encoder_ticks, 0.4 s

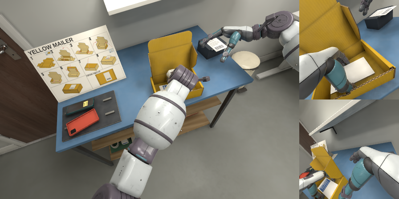R joints 56 34 -22 73 91 -59 9, 843 -222 935, -11 82 -56, 99 13 0, 119, tips 21 -14 152, 30 129 154, 5 130 154. L joints 64 21 -57 89 18 -71 49, 796 -5 805, 4 0 -100, -99 10 -4, 77, tips 21 -8 154, 29 -106 155, 6 -105 154. Torso joints 498. Base. Camera 377 206 1426, 55 -8 -83, -33 -94 -12
2687,2433,1803,2882,3083,1381,2152,119,21,-14,152,30,129,154,5,130,154,2774,2290,1400,3059,2251,1243,2603,77,21,-8,154,29,-106,155,6,-105,154,498,0,0,2048

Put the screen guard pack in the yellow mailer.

2687,2433,1803,2882,3083,1381,2152,119,21,-14,151,30,129,153,5,130,154,2791,2294,1416,3096,2269,1196,2595,82,22,-6,153,29,-107,155,6,-108,154,498,0,0,2048
